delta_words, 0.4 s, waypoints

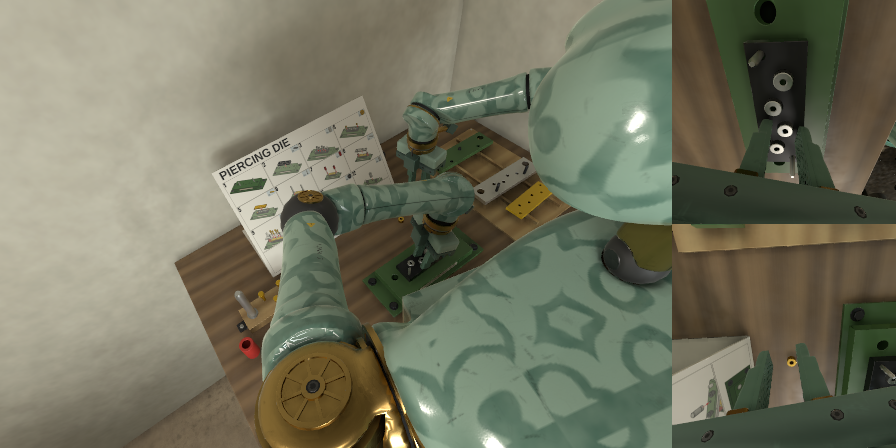R 132 680 640, 0 100 0, 70 0 -71, 26. L 117 727 440, -20 98 -7, 33 0 -94, 26. Base. Camera 779, -9 79 61, 99 12 0

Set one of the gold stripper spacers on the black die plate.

R left 37 down 46 near 37 ccw 15 open 4 L left 6 up 23 near 6 ccw 3 tipright 1 B500500500
